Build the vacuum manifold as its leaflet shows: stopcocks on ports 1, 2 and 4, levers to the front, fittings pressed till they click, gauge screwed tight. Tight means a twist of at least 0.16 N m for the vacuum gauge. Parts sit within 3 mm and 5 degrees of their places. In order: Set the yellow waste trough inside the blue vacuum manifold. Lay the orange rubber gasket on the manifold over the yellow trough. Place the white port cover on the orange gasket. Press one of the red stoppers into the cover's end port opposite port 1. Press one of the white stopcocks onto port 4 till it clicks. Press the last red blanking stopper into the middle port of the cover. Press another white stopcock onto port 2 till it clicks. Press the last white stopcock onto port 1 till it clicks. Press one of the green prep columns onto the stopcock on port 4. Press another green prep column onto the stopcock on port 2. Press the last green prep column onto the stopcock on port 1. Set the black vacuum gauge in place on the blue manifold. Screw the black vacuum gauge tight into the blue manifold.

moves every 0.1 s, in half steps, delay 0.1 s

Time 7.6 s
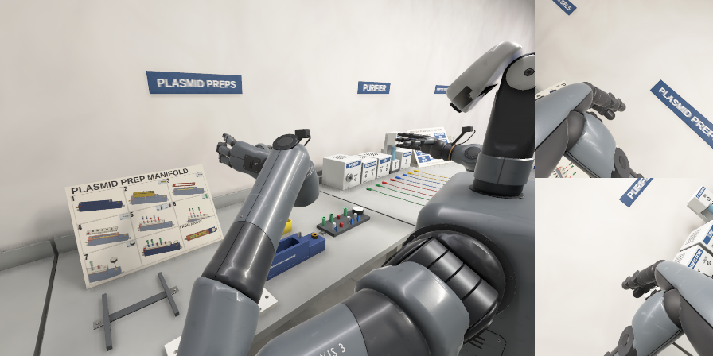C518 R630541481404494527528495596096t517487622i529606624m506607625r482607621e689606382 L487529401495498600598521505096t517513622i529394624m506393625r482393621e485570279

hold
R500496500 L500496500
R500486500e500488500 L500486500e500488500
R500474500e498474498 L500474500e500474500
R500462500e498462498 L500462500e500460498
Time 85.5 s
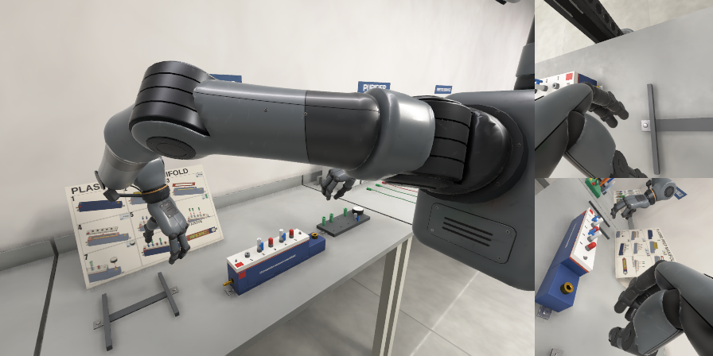C518 R560585449471592526407479470018t517529623i525564625m506564624r487540566e683528435 L429593384461590522416456531072t517498624i528409625m506409625r487459567e475506321

R589552581482504471500
R587558580475504468500
R582560573470502471500
R575564564469502475500
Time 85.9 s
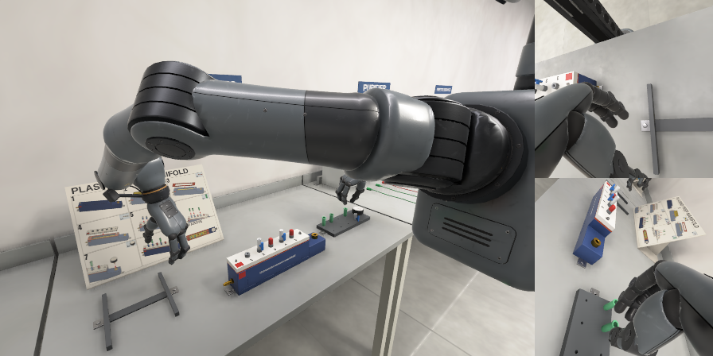C518 R580597466492599511403495475018t517529623i525564625m506564624r487540566e683521436 L429593384461590522416456531072t517498624i528409625m506409625r487459567e475506321

R554560545478500484500 L502500500
R532552525489500492500
R515530510
R504510503
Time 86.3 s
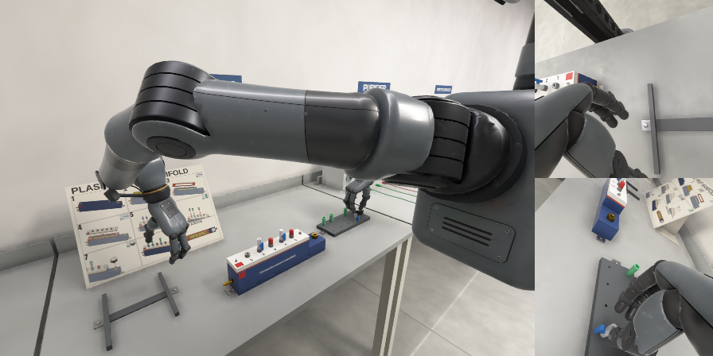C518 R588608473499600500403499475018t517529623i525564625m506564624r487540566e680526437 L429593384461590522416456531072t517498624i528409625m506409625r487459567e475506321

hold
hold
R500512500t500502500i500497500m500498500
R500526502500498500500t500504500i499495500m500496500
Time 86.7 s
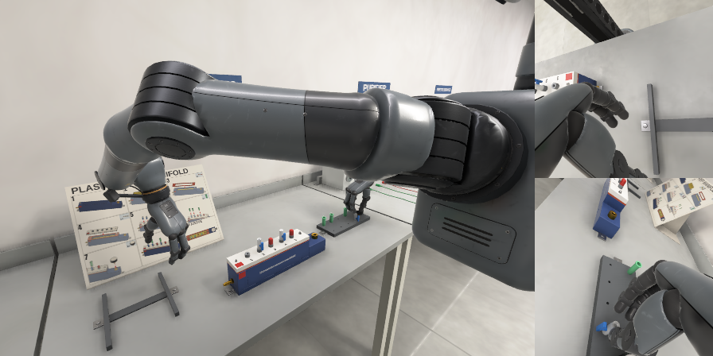C518 R588609473499600500403499476018t517529623i525564625m506563624r487540566e680527437 L429593384461590522416456531072t517498624i528409625m506409625r487459567e475506321

R500530500i499494500
R500524500t500504500i499494499m500496500
R500514500t500504500i499494499m500496500
Ri499495500m500496500
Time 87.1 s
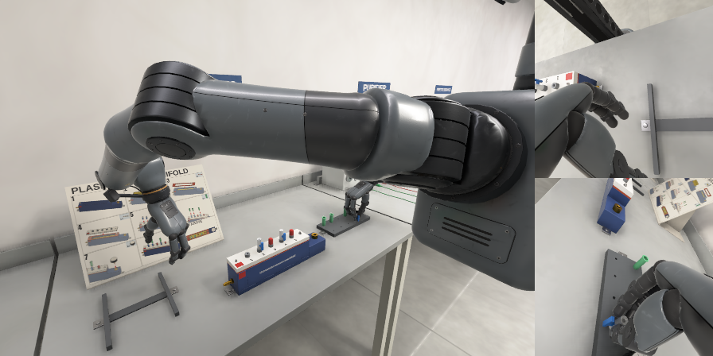C518 R588614473499600500403499475007t517534623i524556624m506558624r487540566e678530437 L429593384461590522416456531072t517498624i528409625m506409625r487459567e475506321

Rt500504500i500496500m500496500
Rt500503499i500500499m500499499
Rt501511497i500496498m500496498r500500498
Rt502518493i499493497m500493496r500500497
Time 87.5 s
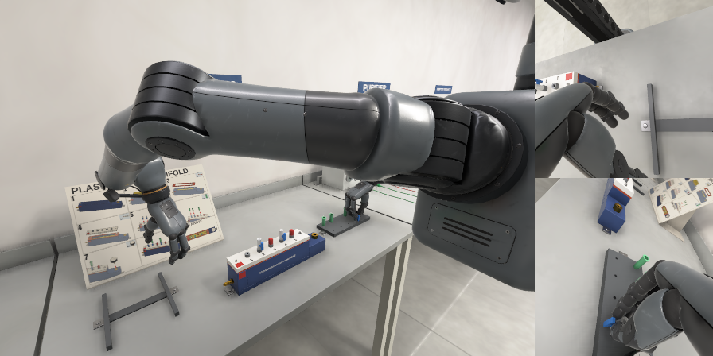C518 R588614473499600500403499475004t517536623i524555624m506557624r487540566e678530437 L429593384461590522416456531072t517498624i528409625m506409625r487459567e475506321

Rt502519493i499491497m500491496
R500498500t502518493i499489496m500490496r500500497
R500492500m500490495r500500497
R500474500e504480501
